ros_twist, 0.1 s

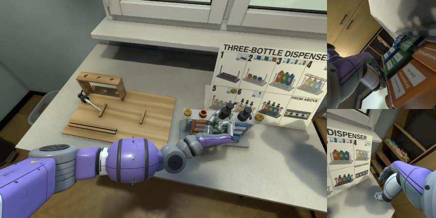R 398 -444 243, 1 0 -100, 37 -93 0, 39, tips 15 20 124, 24 73 125, 7 74 126, -10 40 66. L 430 -183 158, 91 -37 20, 37 93 3, 13, tips 13 -28 124, 15 -66 125, 7 -45 62, -10 -43 56. Base. Head 3 54. Camera 147 4 573, 58 3 -81, 5 -100 0

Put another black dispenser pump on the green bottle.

right_twist: {linear: {x: 0.000, y: 0.000, z: 0.000}, angular: {x: 0.00, y: 0.00, z: 0.00}}
right_gripper: {position: 0.038}
right_thumb: {thumb_x: 0.000, thumb_y: 0.000, thumb_z: 0.000}
right_index: {index_x: 0.000, index_y: 0.000, index_z: 0.000}
right_middle: {middle_x: 0.000, middle_y: 0.000, middle_z: 0.000}
right_ring: {ring_x: 0.000, ring_y: 0.000, ring_z: 0.000}
left_twist: {linear: {x: 0.000, y: 0.000, z: 0.000}, angular: {x: 0.00, y: -0.05, z: 0.00}}
left_gripper: {position: 0.000}
left_thumb: {thumb_x: -0.019, thumb_y: 0.075, thumb_z: 0.020}
left_index: {index_x: -0.007, index_y: -0.066, index_z: 0.020}
left_middle: {middle_x: 0.000, middle_y: 0.000, middle_z: 0.000}
left_ring: {ring_x: 0.000, ring_y: 0.000, ring_z: 0.000}
cmd_vel: {linear: {x: 0.000, y: 0.000}, angular: {z: 0.00}}
head: {pan: 0.00, tilt: 0.00}
